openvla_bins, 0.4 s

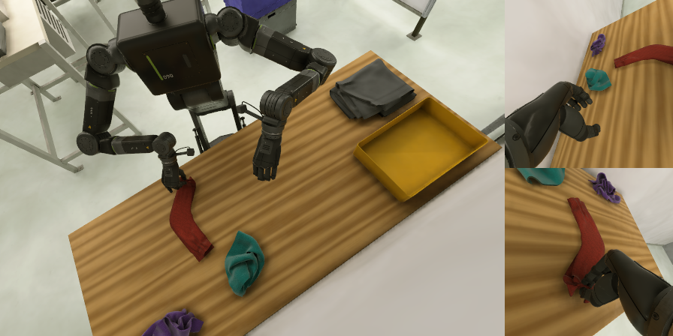R -306 68 1054, 15 32 93, -12 94 -31, 2, tips 15 27 124, 20 43 123, 4 45 125, -12 46 122, -28 90 109. L 40 -5 789, 14 40 91, 36 -87 33, 45, tips 15 -17 125, 21 -77 125, 4 -77 125, -13 -76 121, -27 -79 109. Base. Camera 1786, -14 -40 -91

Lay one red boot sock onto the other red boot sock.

127 127 124 137 130 126 0 128 128 128 128 128 128 128 128 128 128 128 128 128 128 128 128 128 128 128 128 128 118 128 128 128 128 128 128 128 128 128 128 128 128 128 128 128 128 128 128
